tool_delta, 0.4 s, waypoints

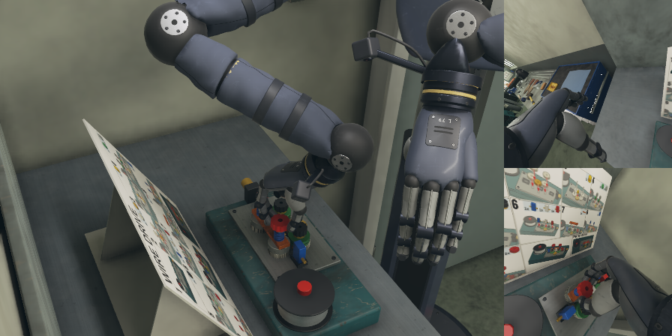R 52 733 779, 0 100 0, -81 0 58, 26, tips 14 25 124, 24 66 126, 6 67 125, -10 41 64, -21 40 58. L 194 501 538, 0 100 0, 26 0 97, 96, tips 15 12 123, 21 -106 124, 4 -106 125, -13 -107 122, -28 -104 102. Camera 1739, 0 62 78, 100 0 0

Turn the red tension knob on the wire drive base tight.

R499500500500500603485t503518495i498490497m500491497r500500496l500500497 L500501500
